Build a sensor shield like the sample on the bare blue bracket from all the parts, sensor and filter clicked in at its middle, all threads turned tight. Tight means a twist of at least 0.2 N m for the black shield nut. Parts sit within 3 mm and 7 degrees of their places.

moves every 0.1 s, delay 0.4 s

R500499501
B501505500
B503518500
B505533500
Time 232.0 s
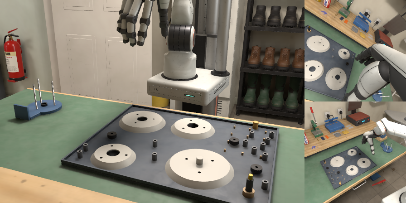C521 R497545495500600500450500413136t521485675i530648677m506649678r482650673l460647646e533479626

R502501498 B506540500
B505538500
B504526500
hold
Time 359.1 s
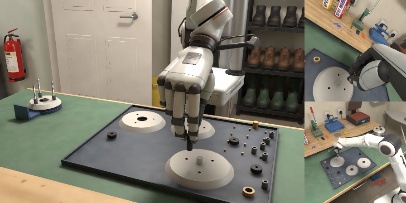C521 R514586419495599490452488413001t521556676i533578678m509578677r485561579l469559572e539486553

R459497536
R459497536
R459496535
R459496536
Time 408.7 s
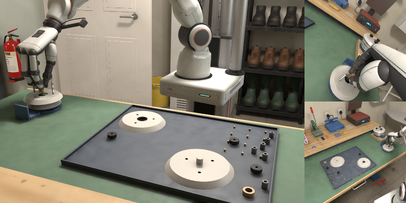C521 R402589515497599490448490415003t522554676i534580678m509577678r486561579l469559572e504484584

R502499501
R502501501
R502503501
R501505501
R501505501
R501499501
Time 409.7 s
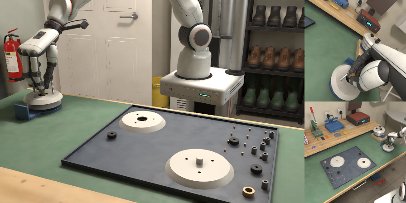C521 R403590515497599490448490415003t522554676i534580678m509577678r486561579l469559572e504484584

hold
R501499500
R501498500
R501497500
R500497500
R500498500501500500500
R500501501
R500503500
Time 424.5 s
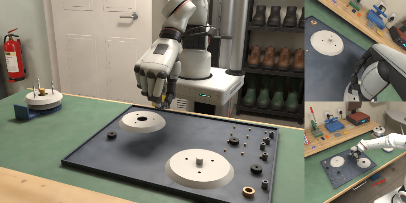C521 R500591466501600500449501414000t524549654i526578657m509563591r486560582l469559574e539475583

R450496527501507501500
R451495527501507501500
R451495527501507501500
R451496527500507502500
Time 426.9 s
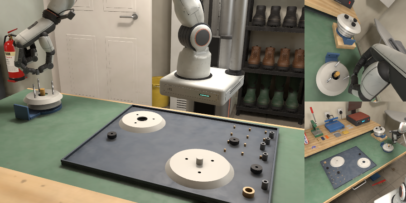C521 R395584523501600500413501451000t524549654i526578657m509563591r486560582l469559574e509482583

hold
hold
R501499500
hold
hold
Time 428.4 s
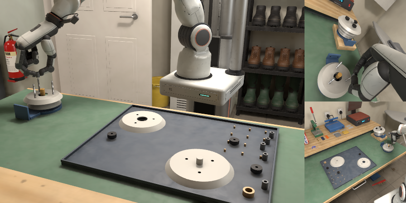C521 R396586521497600498413496451000t524549654i526578657m509563591r486560582l469559574e510481583

R501502500
hold
R501499501500500501500
hold
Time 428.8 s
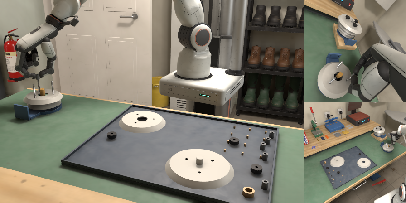C521 R396588521497600498413496451000t524549654i526578657m509563591r486560582l469559574e510482583

hold
R501510500
R501521500t501503499r500501499
R501525500
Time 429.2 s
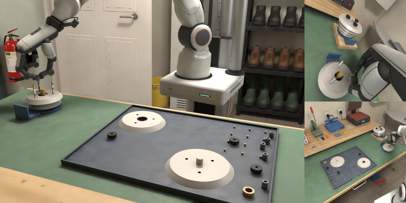C521 R396588522496600498413496451000t524549654i526578657m509563591r486560582l469559574e510482583

R501519501
R501512501
hold
hold
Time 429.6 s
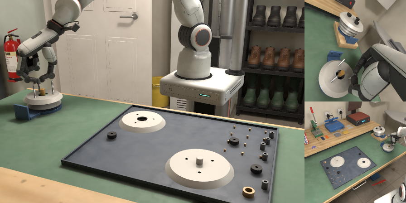C521 R396595521496600498413496451000t525549654i526578657m509563591r486560582l469559574e507483581

hold
Ri500497498
Rt500501500i500499500
Rt500499500i500501500
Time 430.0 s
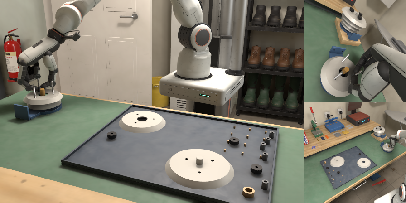C521 R396599521496600498413496451000t525549654i526578657m509563591r486560581l469559574e506484581

Rt500498500i500501500
Rt500498500i500502500
Rt500497500i500502500
Rt500495500i499507500m500500502r500499502l500499502
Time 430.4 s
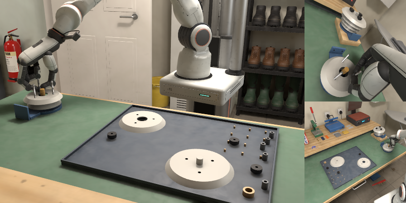C521 R396599521496600498413496451001t525548655i526578657m509563591r486560581l469559574e506484581

Rt500491501i499512499m500499508r500500504l501498505
Rt500494500i499511499m500498510r500500506l500499505
Rt500499500i499506500m499500509r500499505l500500504
Rm499500506r499500504l500500504
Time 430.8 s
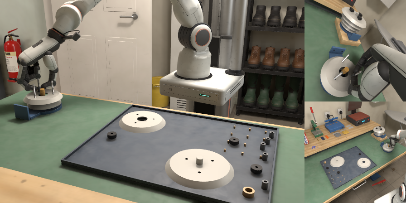C521 R396599521496600498413496451005t525546655i526581657m509563591r486560581l469559574e506484581

Rm500501504r499500503
R501498501r500500503
Rl501499502
R501496500m500500501r500499502
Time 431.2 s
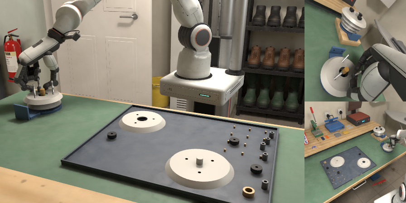C521 R396599521496600498413496451016t525540655i525592657m509562602r486559588l469557580e506484581

R501487500
R501474500r500499502l501499501
R502459501500499500500
R506453499500498499500r500499501
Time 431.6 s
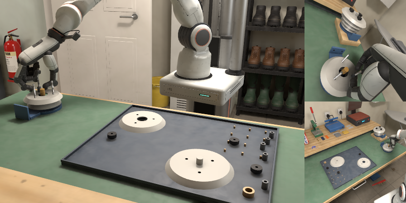C521 R396599522496600498413496451015t525541655i524592657m509562605r486559591l469556583e506484581

R520462491500496500500r500499501
R537479483501493500500
R547494478501491499500
R549500476501489499500
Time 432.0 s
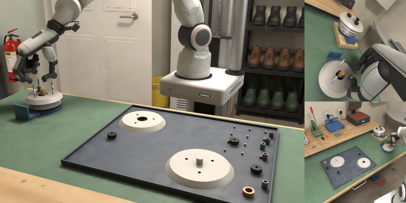C521 R396586521496600498414495450015t525541655i524592657m509562605r486558593l470555584e512481584

R550505475500489499500
R549507476500489499500
R549508477500489498500
R550508476500489498500
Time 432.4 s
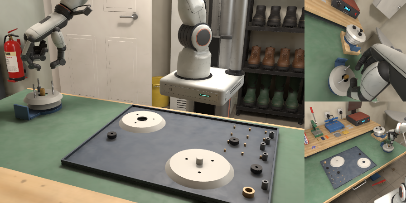C521 R412578514496600498419496441015t525541655i524592657m509562605r486557594l470555584e523477586

R550508476500489498500
R550508476500489499500
R549508476500489499500
R549508476500489498500
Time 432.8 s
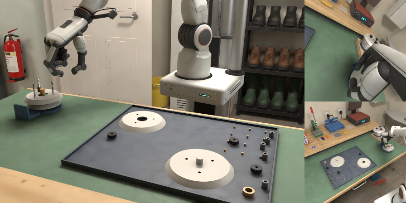C521 R432581503496600499430496429015t525541655i524592657m509562605r486557594l470555584e531475588

R549508477500489498500
R550507476499490498500
R550507476499490498500
R550508476500489498500
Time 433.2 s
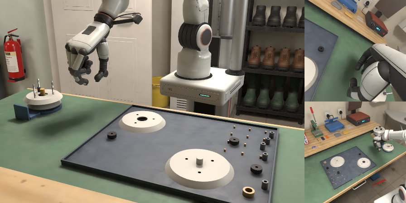C521 R453584493496600499442497418015t525541655i524592657m509562605r486557594l470555584e536474590

R550508476500489499500
R549507476500489499500
R550508476500489498500
R549508477499489498500
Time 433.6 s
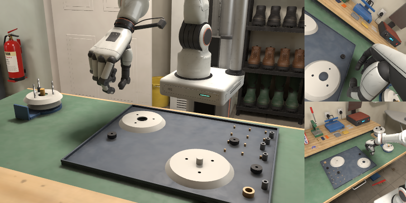C521 R474588483497600499456498410015t525541655i524592657m509562605r486557594l470555584e538474589

R551507476499489498500
R549507477500490499500
R550507476500490499500
R550507476499489498500
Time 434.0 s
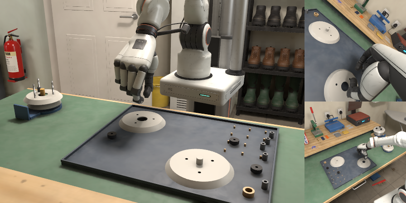C521 R495591472498600500471499404015t525541655i524592657m509562605r486557594l470555584e539474586

R550507476499489498500
R549507477499490498500
R550507476499489498500
R549507477500489499500
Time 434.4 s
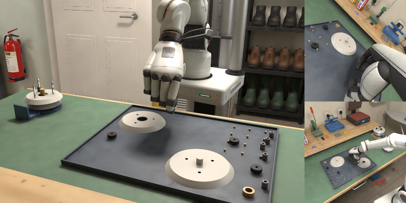C521 R516595462498600501486500401015t525541655i524592657m509562605r486557594l470555584e539476579

R550507477500489499500
R550507477499490498500
R548506478499490498500
R547506478499490498500
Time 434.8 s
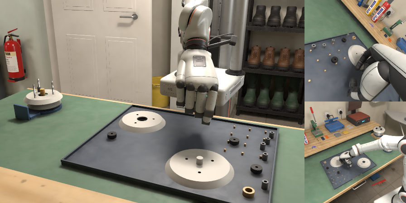C521 R537598452499600501502501400015t525541655i524592657m509562605r486557594l470555584e542478570

R538505482499492498500
R527504488499494499500
R514501494
hold
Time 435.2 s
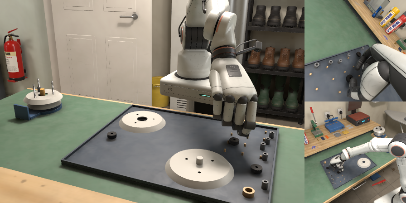C521 R558601441499600501518502402015t525541655i524592657m509562605r486557594l470555584e546482559

hold
hold
R500499501
hold
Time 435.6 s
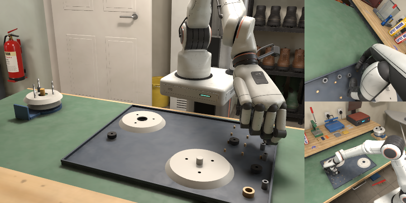C521 R568603437499600501525501403015t525541655i524592657m509562605r486557594l470555584e548485555

R499499502
hold
hold
hold
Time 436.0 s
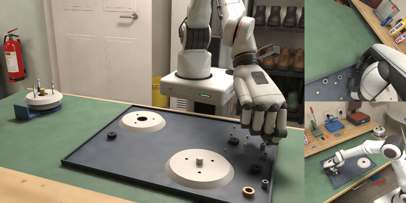C521 R568603437499600501525501403015t525541655i524592657m509562605r486557594l470555584e548484556

R502506502t500505500i501495500
R504514503
R504518503i501494500
R501515502t500502500i500494500
R500508501t500502500i500494500
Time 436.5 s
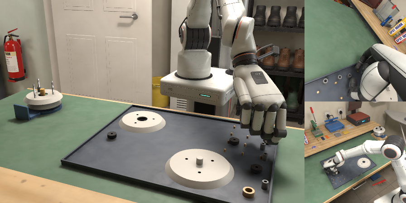C521 R568603437499600500525500403015t525541655i524592657m509562605r486557594l470555584e548485555

Rt500502500i501494500
R500498501t500503500i501494500
Rt500504500i501494500
Rt500504500i500499500
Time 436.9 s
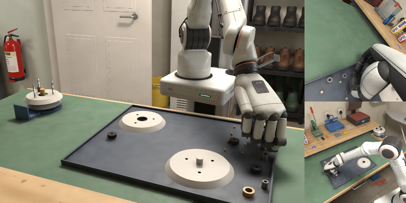C521 R569610437499600501525501403006t525546655i525585657m509562605r486557594l470555584e548486552

Rt500500499i500498498
Rt500502498i500496497m500500497r500500497l500501498
Ri501494497m500499495r500500496l501500496
Rt501504499r500500496l501501496
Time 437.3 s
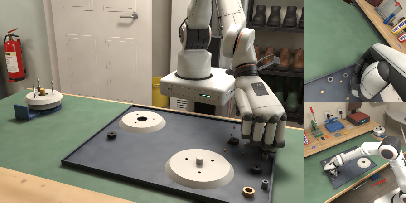C521 R569610437499600500525501403000t525549655i526580658m509562605r486557594l470555584e548486552

Rm500500495r500500496l501501496
Rm500500495r500500496l501501496
Rt500503499i500496499r500501496l500501497
Rt500501499i500497499m500501496r500501497l500501497
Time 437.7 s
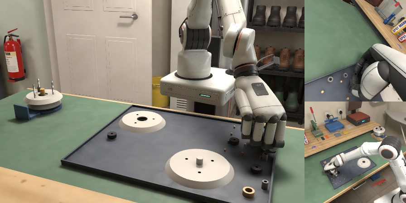C521 R569610437499600501525501403000t524549654i526579657m509562602r486557591l470556582e548486552

Rm500501498r499502498l500501499
Rm500501500
R499497501t501502499l500500501
R499485502t501503499
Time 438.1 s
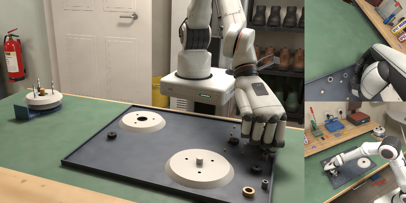C521 R569610437499600501525501403000t524549655i526579657m509561596r486557586l470557577e548486552

R497473503i501496498m500500499l501500500
R483468508t500504499i501495498r500501498l501500499
R468472513500499499500
R456481518500498499500m500500499l500500499
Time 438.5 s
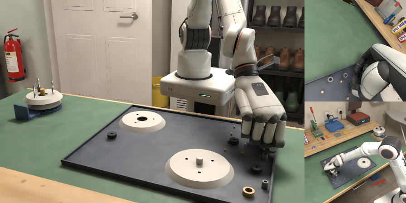C521 R569610437500600501525501403001t525549655i526579657m509563595r486559585l469558577e548486554

R450491520501498500500m500501498r500501498l500500499
R447496521l500501499
R446496521501498500500l501501499
R447495522t501504498m500500499
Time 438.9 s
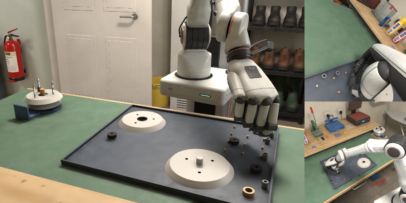C521 R560597441500600500525500403000t524549655i526578657m509562594r486559584l469558576e544481563

R446495522
R447496522501498501500
R446496522
R447496521501498500500
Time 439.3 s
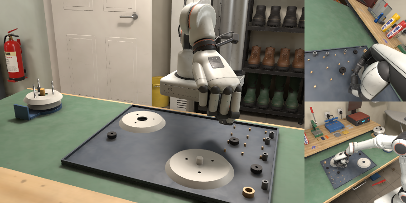C521 R537595450501600500528500404000t524549655i526578657m509563592r486560582l469559575e538479569

R446496521
R446496521501499501500
R446495522501498501500
R447496522
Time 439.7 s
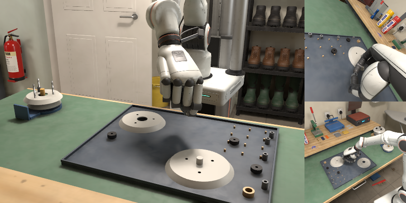C521 R515593459500600499530499405000t524549654i526578657m509563592r486560582l469559575e533478572

R446496522501499500500
R446496522501498500500
R447496521
R447496521501499501500
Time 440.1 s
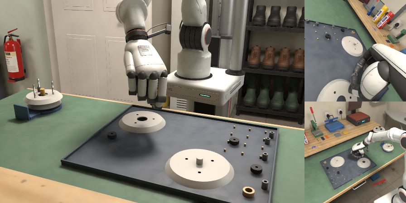C521 R492591467501600499533499405000t524549654i526578657m509563592r486560582l469559575e526479573

R448496521501499501500
R447495522501498501500
R448496521501498500500
R447495521
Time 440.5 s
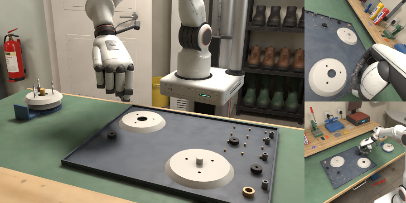C521 R469590476501600499534499406000t524549654i526578657m509563592r486560582l469559575e517482572

R448496521501499500500
R448495521501498501500
R448496521
R449495521500499501500
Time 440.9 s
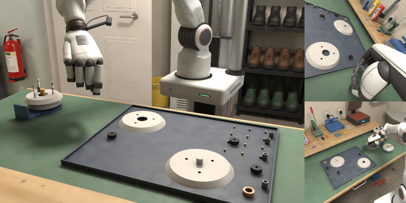C521 R446588485501600499537499407000t524549654i526578657m509563592r486560582l469559575e505487571

R449496521500499500500
R449496521501498500500
R451496520
R461496515500499501500
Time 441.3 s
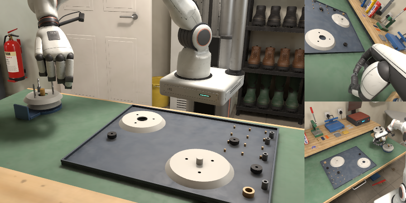C521 R423586494501600500539499408000t524549654i526578657m509563592r486560582l469559575e491497571

R472497511
R486498506
R497499501
hold
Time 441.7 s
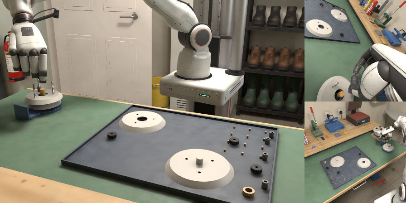C521 R402584503502600500541499409000t524549654i526578657m509563592r486560582l469559575e476512571

Rt501502500i500497498m500500501
Rm500499502r500499501l500499501
Rm500499503r500499502l501499502
Rm500499503r500499503
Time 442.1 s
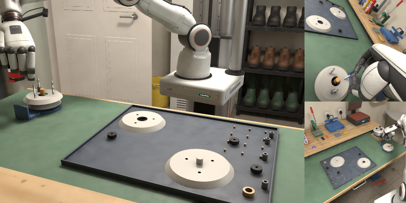C521 R396584505501600500542499409000t524549654i526578657m509563592r486560582l469559575e473516571

R502498500l501499502
hold
R502499500
hold
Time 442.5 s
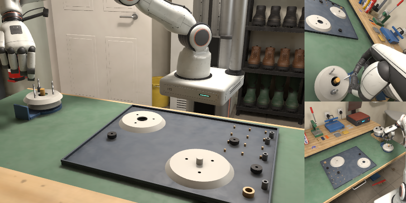C521 R396584505501600500541500409000t525549655i526578657m509562594r486559584l470558576e473516571

hold
R502500501
R503501501
R504503500501500500500
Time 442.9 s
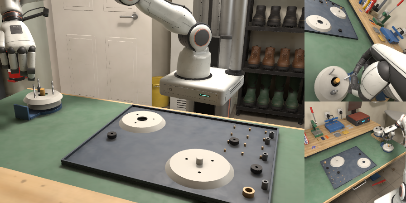C521 R396584504501600500541500409000t525549655i526578657m510562595r486559585l470557577e474516571

R504503500
R503504500
R502503501
R501504501500500499500
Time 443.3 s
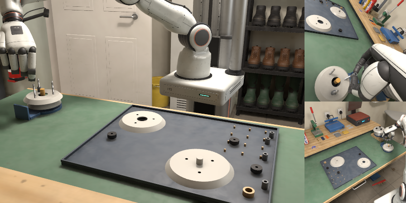C521 R397584505501600500541500409000t525549655i526578657m510562595r486559585l470557577e474515571

R501503500
R501504500
R502503500
R501502501
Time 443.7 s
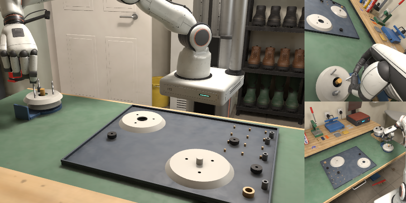C521 R398586505501600501542500409000t525549655i526578657m510562595r486559585l470557577e474515570

hold
hold
hold
R502510500
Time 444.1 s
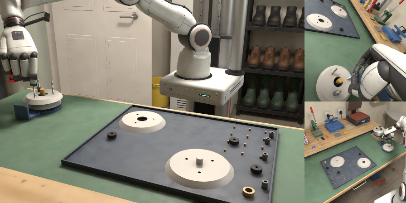C521 R398588505502600501541500409000t525549655i526578657m510562595r486559585l470557577e474516570

R502520500
R501524500
R501520501
R502512501
